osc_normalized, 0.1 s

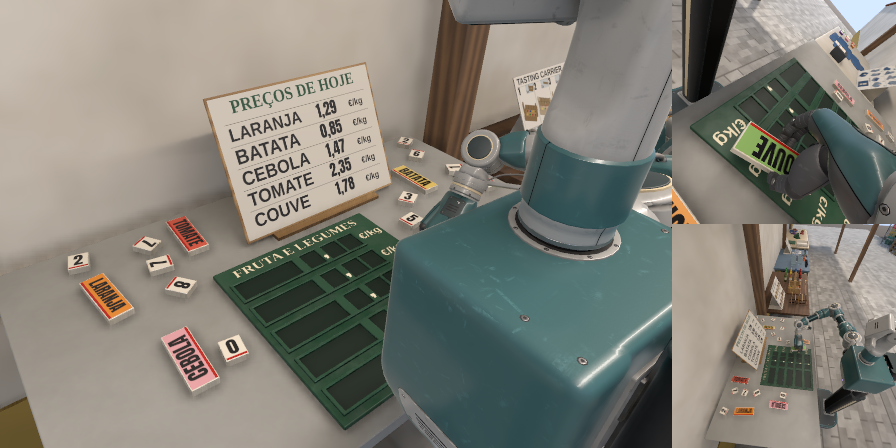R 365 -275 940, 1 0 -100, -26 97 0, 41, tips 15 18 124, 24 75 125, 6 75 125, -10 42 56, -22 42 51. Base. Camera -98 316 1536, 66 -48 -58, -57 -82 3

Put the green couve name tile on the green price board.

[-0.064, 0.167, 0.000, 0.001, -0.004, 0.234, 0.45, 0.000, 0.000, 0.000, 0.000, 0.000, 0.000, 0.000, 0.000, 0.000, 0.000, 0.000, 0.000, 0.000, 0.000, 0.000, 0.000, 0.000, 0.000]
